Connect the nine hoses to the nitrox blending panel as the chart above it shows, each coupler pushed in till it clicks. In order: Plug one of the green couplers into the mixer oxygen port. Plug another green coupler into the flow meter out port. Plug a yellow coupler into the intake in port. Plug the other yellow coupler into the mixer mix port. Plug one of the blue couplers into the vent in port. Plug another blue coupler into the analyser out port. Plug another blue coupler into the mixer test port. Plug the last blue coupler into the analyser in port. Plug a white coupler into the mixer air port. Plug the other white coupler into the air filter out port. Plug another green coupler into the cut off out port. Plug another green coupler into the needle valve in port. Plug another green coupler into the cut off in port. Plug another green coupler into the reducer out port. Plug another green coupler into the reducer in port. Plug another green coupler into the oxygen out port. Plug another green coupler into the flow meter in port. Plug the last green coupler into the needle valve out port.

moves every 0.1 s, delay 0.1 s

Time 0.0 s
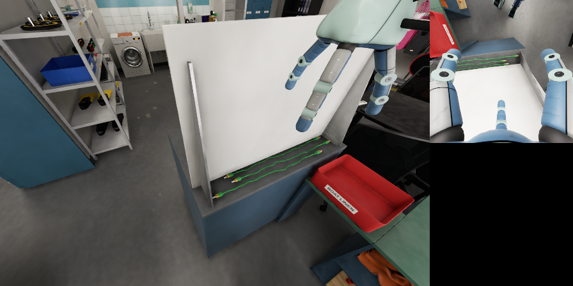C544 R547539315499600500402499521142t500418647i571541647m429541647e555513236 E512544

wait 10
R500503500
R500509500e500509501
R500515500e500518502
R500521499e500524502
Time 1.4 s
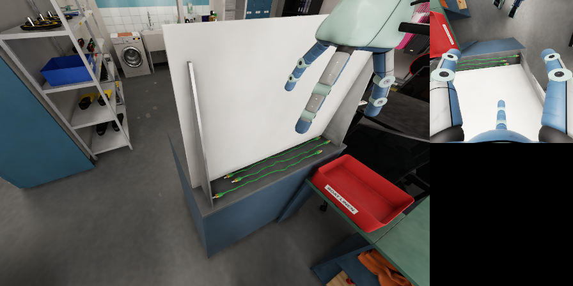C544 R547540315499600500402499521142t500418647i571541647m429541647e555513236 E512544

R500525498500500500500e501523499
R500525500e501522499
R500521501e500521500
R500521501e500521500
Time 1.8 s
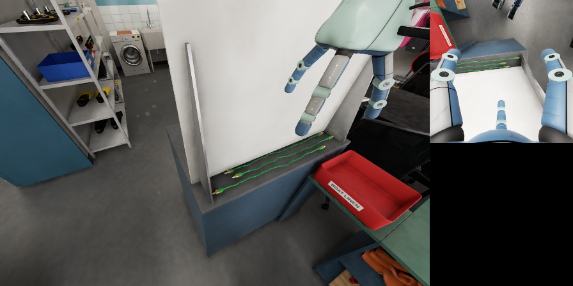C544 R547540314499600500402500521142t500418647i571541647m429541647e555514236 E512544

R500520500e500521500
R500520500e501520500
R500520500e501519499
R500520501e501519500
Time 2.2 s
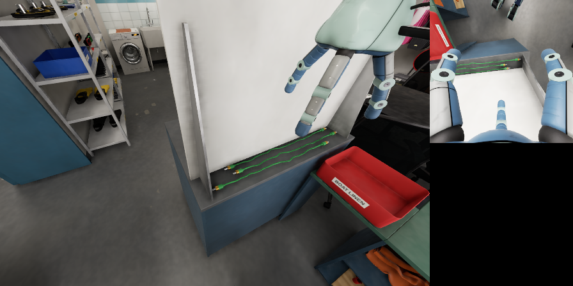C544 R547541314499600500402499521142t500418647i571541647m429541647e555515235 E512544

R500518500e501519500
R500517500e501519500
R500513500e501520502
R500507500e501512502
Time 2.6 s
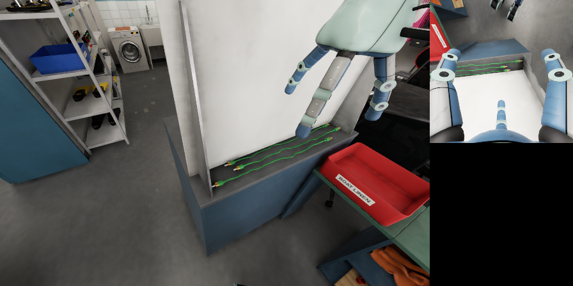C544 R546540313499600500402499521142t500418647i571541647m429541647e555514234 E512544

R500502500500500500500e500504500
R500500500
hold
hold
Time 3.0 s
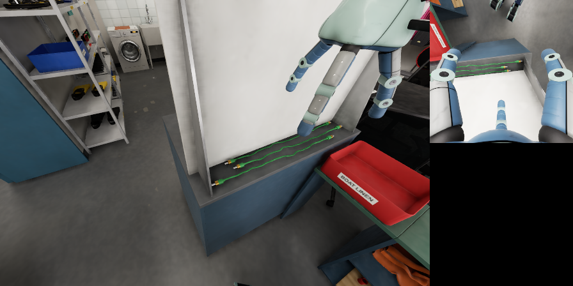C544 R546539312499600500402499521142t500418647i571541647m429541647e555514234 E512544

R497509503499501501500t500503500i497498500m503498500
R494520506498502501500t500512500i490494500m510494500
R490530509497503503500i490494500m510494500
R487537512496504504500t500510499i491495499m509495499
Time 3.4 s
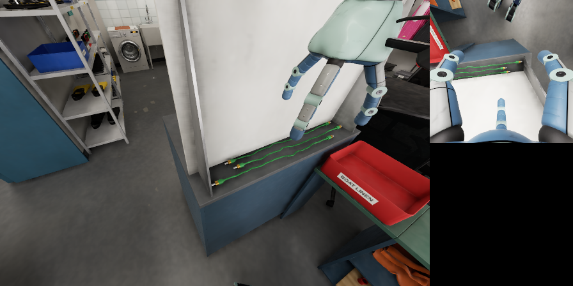C544 R544545314498600498403499523131t500426647i564537647m436537647e555514235 E512544

R486542513495506505500t500506500i491495500m509495500
R485546514494508507500t500505500i490495500m510495500
R485546515494508508500t500505500i490494500m510494500
R485547515494508509500t500507500i490494500m510494500
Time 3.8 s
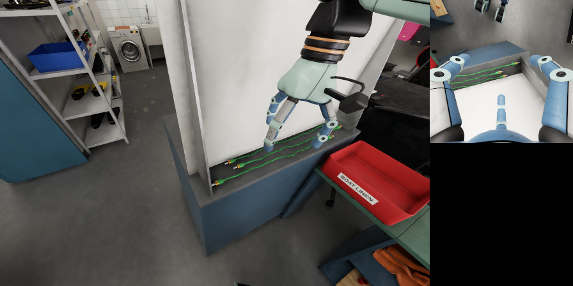C544 R537566320487599489406492534104t500436647i550529647m450529647e554515241 E512544

R484546514493509509500t500508500i490494500m510494500
R484546514493510509500t500508500i490494499m510494499
R484546514494509510500t500508500i490494495m510494495
R484547514495509510500t500509500i490494490m510494490
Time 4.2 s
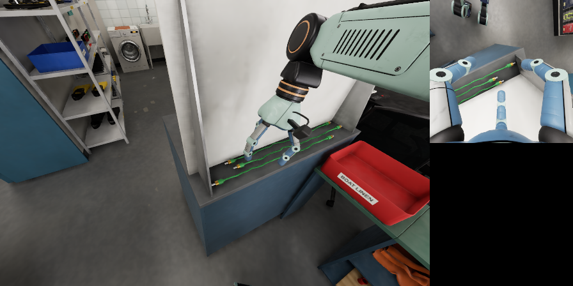C544 R530584325474595482413485547082t500445647i540523646m460523646e554518249 E512544

R483546514496509509500t500509500i489494488m511494488
R482545514496508509500t500511495i490494491m510494491
R482546515496507509500t500512490i492496495m508495495
R482544515497506508500t500512488i497499498m503499498
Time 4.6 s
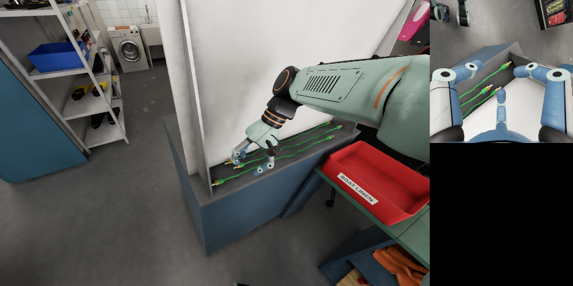C544 R522603331459589480422478558052t500458644i526515634m474515634e553522259 E512544

R483539512498505506500t500512491i497499500m503499500
R484530509500503503500t500509495
R487521507t500504501i497498499m503498499
R491514505500501501500t500502501i489493494m511493494
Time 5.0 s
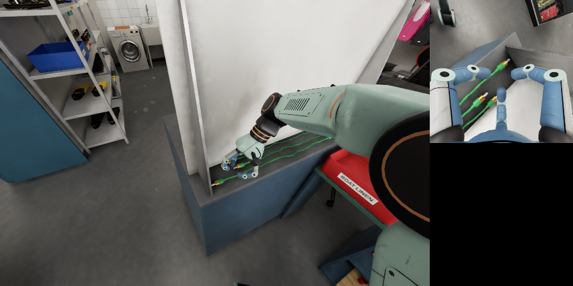C544 R514620336452585480427474564037t500473633i522513633m478513633e552529271 E512544

R495507503t500498500i500499500m499500500
Rt500502498m497502501
Ri505503503
Rm498501501
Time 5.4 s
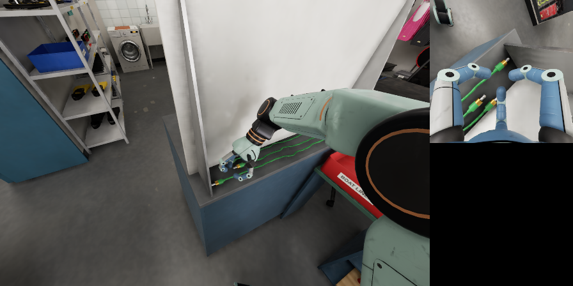C544 R513621337451585480428474564034t500474633i521512632m479512632e551530272 E512544

R500502500i501501500
R498509501500499500500
R495517501500498500500
R492523502501497500500
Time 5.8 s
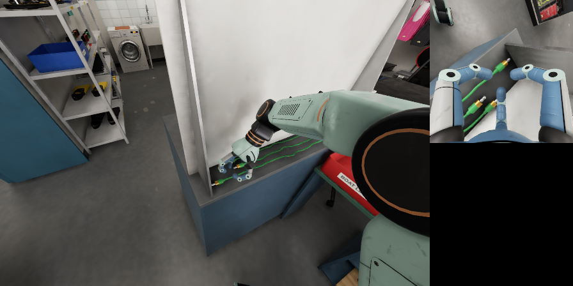C544 R513624337451585479427474564035t500474632i522513633m478513632e551531273 E512544

R492526501501496500500
R493525500
R495521499500499500500
R497515499
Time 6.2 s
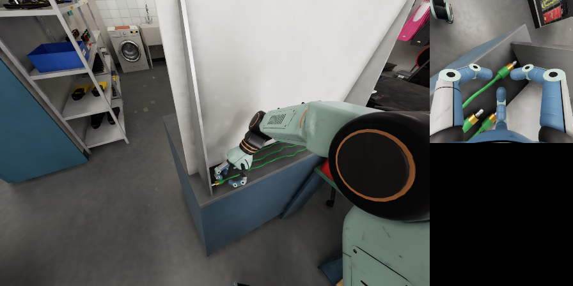C544 R509635337452585478425473560035t500474632i522513632m478513632e550535278 E512544

R499511499
R500506500
hold
hold
Rt500505500i496498500m504498500
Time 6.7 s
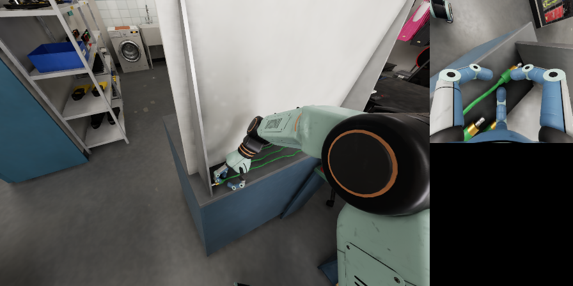C544 R509638337452585478425474560035t500475632i522513632m478513632e549536280 E512544

hold
Ri496498500m504498500
Rt500503500i500499500m504498500
Ri501500500m504498500
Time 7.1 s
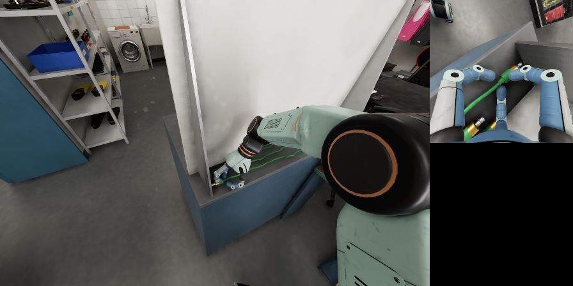C544 R509638337452585478425473560026t500480632i519511632m482510632e549536280 E512544

Rt500503500m504497500
Rt500503500m504497500
Rt500504500m504497500
Rm505498500
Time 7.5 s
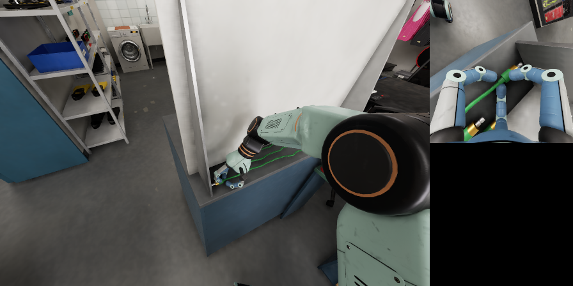C544 R509638337452585478425473560021t500483632i520511632m486508633e549536280 E512544

Rt500503500m501500500
Rt500503500
Rt500504500
Rt500504500
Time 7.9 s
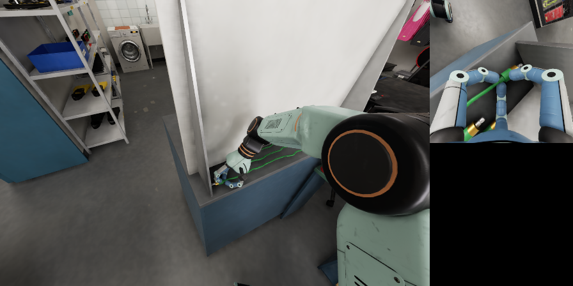C544 R509638337452585478425473560017t500488632i520511632m488507633e549536280 E512544

Rt500504500
Rt500501499i496498499m504498498
Rt500502498i494497498m506496497
hold
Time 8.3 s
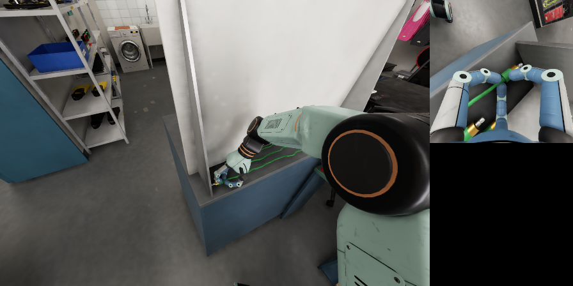C544 R509638337452585478425473560014t500490632i519511632m489507632e549536280 E512544

Rm505497497
Rt500503498m505497497
hold
hold
R502494501
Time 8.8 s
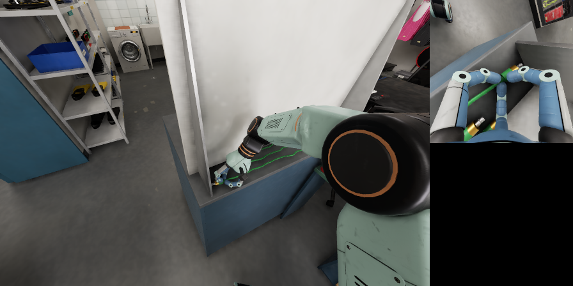C544 R509638337452585478425473560012t500490632i516510631m490507633e549536280 E512544

R504487502
R507479503t500504498i498499499m505496496
R509473503i497498499m506495496
R510470504t500505497i497498498m507495495
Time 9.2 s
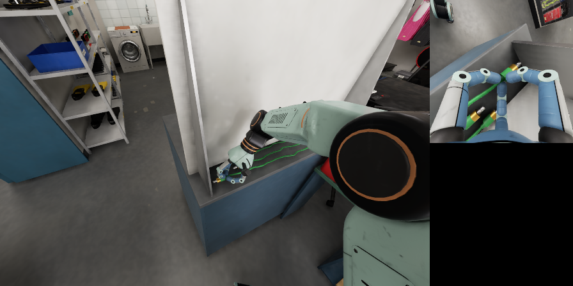C544 R511632338452585478425473560010t500490632i515509630m490507633e550535278 E512544

R510467504t500506496i497498498m508494494
R510466503499501501500i496498498m509494494
R509466502499503502500t500507496m510493493
R509467502498504503500t500507495i496498498m510493492
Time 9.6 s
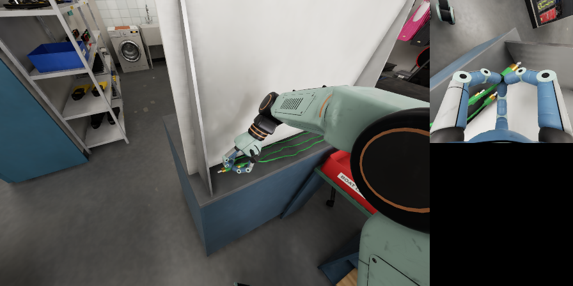C544 R516616339450584479426472562006t500491632i511506628m491507633e552530273 E512544

R509465502498505505500t500508495i497498499m511492492
R509466502498505506500t500509494i497498499m512491491
R509466502497505505500t500509494i497498499m512490490
R508466501497506506500t500510493i497498498m513489489
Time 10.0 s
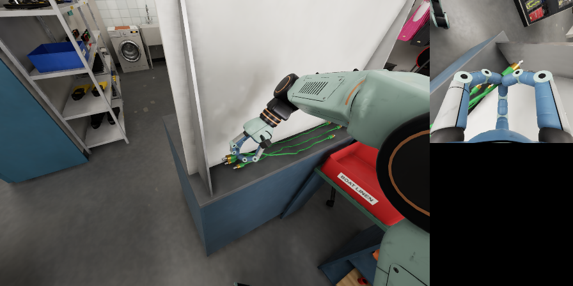C544 R520600341443580480434469568003t500492632i508505627m492508633e555528269 E512544

R508467501498507507500
R509466501498507507500t500511493i496497498m514488488
R508466501498507507500t500511492i495497497m515487487
R508466500498508508500t500512491m516487486
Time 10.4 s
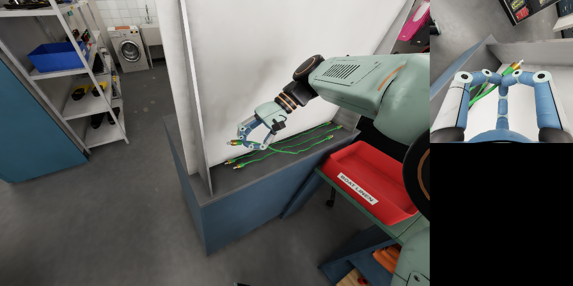C544 R523587341434574484443466575002t500493633i507504627m492509633e557526266 E512544

R508466500498508508500t500513491i494496496m517486485
R508467500499508508500t500513490i493495495m517486484
R508467500499508509500t500514489i492495494m517485483
R507467500499509509500m517485483
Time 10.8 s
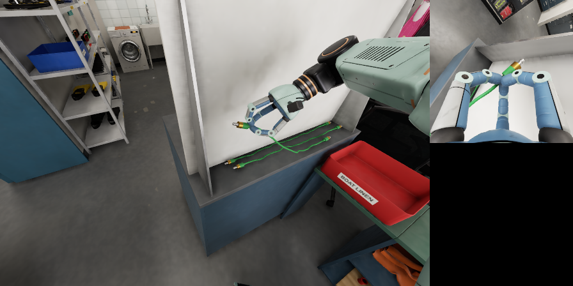C544 R526572341425565491457461582002t500493633i507504627m493509634e559524262 E512544

R507468500499509509500t500515489i491494493m518484482
R507468499500508509500t500516488i490494492m519484481
R507468499500508509500m520483480
R507468499500509509500t500517487i489493491m520483479
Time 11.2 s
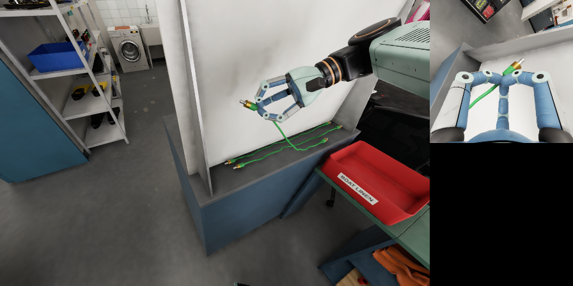C544 R529556342415553502476457587001t500494633i507505628m494509634e560521256 E512544

R507469499500509508500t500517486i488492490m521482478
R507470499501508508500t500518486i487492489m521482477
R507470499502508509500t500518485i487492488m522481476
R507470499502509509500t500519484i486491487m522481475
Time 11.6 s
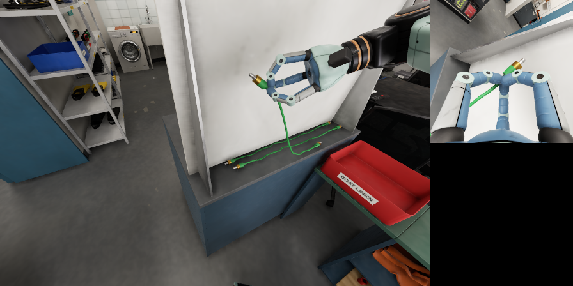C544 R532544342411544513490455589001t500494633i507504628m495510634e561519252 E512544

R507470499501509509500i485491486m523480473
R507470498502509508500t500520483
R508470499502509508500t500517486i488493490m519482478
R508470498503508509500t500515488i490494492m517483481
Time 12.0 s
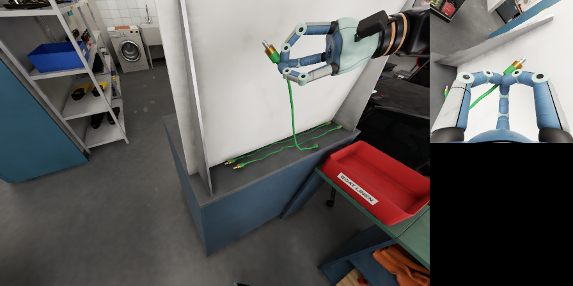C544 R535530342409532526508452587001t500494633i507504628m495510634e560517246 E512544

R508469498503508509500
R508468498503509508500
R508468498503509508500t500516487i489493491m518483480
R509468498504509508500t500518485i487492489m520482477
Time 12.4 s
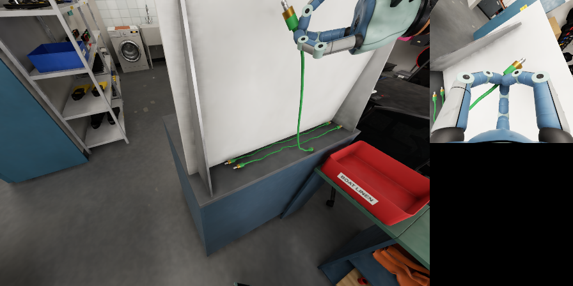C544 R539516341410519539525451583001t500494634i507504628m495510634e558515240 E512544

R511468498504509508500t500519484i485491487m522481475
R511468498504508508500t500520483i484491486m523480473
R512469498504508507500
R513469498505508507500
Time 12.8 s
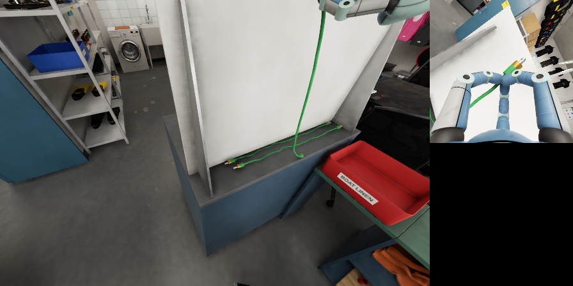C544 R544500341415505552543450575000t500494634i507504628m495510634e555514235 E512544

R515468497505508507500
R516469497504508506500
R518471497504507505500t500519484i486491487m521481475
R520473497504506505500t500518485i486492488m520481476
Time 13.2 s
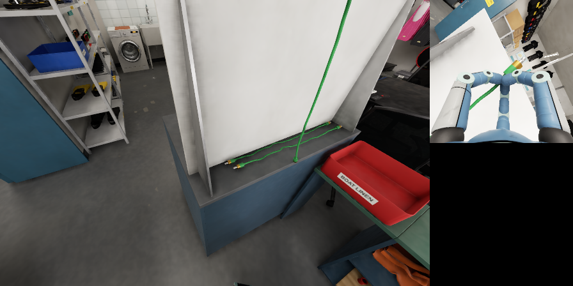C544 R551488340420496560554450568000t500494634i507504628m496510634e554513233 E512544

R523475497504506505500m521480475
R524479497504506505500t500520482i484490485m523479472
R524483497504505504500
R523488498503504503500
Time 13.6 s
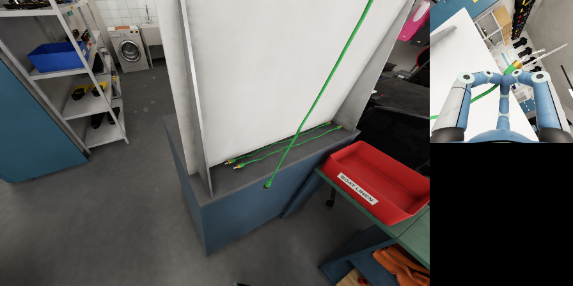C544 R562477338427486567564450559000t500494634i507504629m496510635e555514234 E512544

R520493499502503502500
R514496499502502502500
R508498499
R503499500
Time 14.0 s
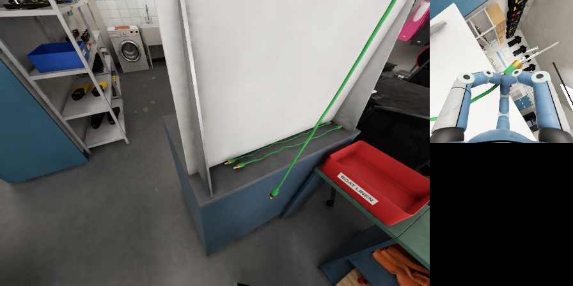C544 R569474338429483569567451556000t500494634i507504629m496510635e556514236 E512544

hold
hold
hold
R500500500
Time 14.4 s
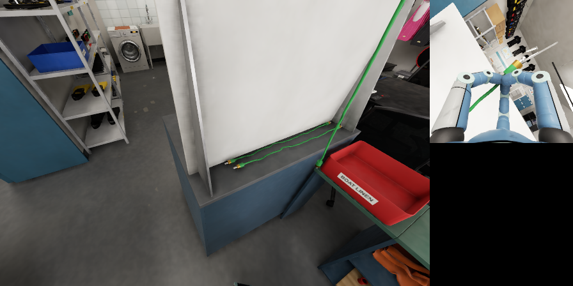C544 R569474338430483569567451556000t500494634i507504628m496510635e556514236 E512544

hold
hold
hold
hold
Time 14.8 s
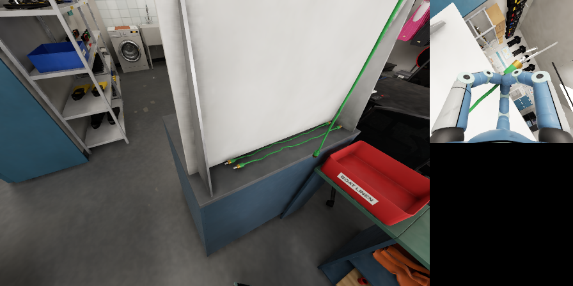C544 R569474338430483569567451556000t500494634i507504628m496510635e556514236 E512544

hold
hold
hold
hold
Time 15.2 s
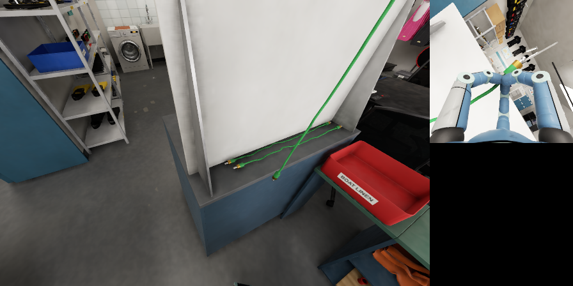C544 R569474338430483569567451556000t500494634i507504628m496510635e556514236 E512544

hold
hold
hold
hold
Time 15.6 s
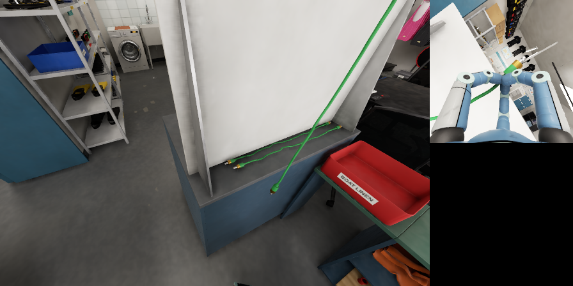C544 R569474338430483569567451556000t500494634i507504628m496510635e556514236 E512544

hold
hold
hold
hold
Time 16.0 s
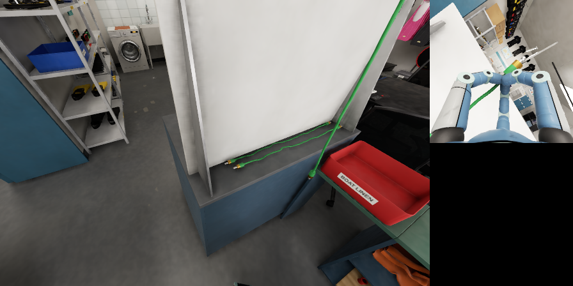C544 R569474338430483569567451556000t500494634i507504628m496510635e556514236 E512544

hold
hold
hold
hold
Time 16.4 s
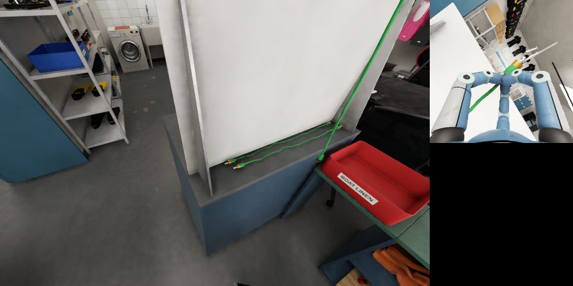C544 R569474338430483569567451556000t500494634i507504628m496510635e556514236 E512544

hold
hold
hold
hold
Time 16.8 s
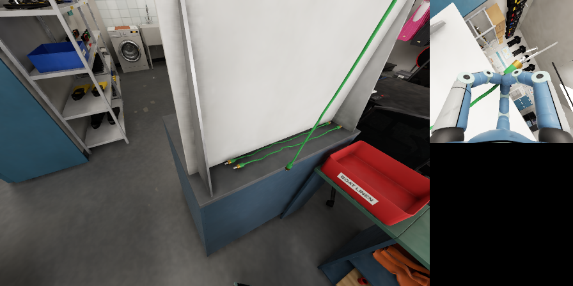C544 R569474338430483569567451556000t500494634i507504628m496510635e556514236 E512544

hold
hold
hold
hold
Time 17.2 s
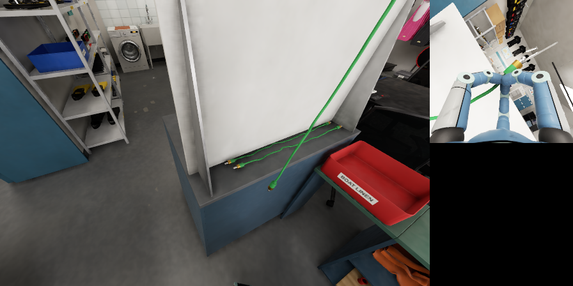C544 R569474338430483569567451556000t500494634i507504628m496510635e556514236 E512544

hold
hold
hold
hold
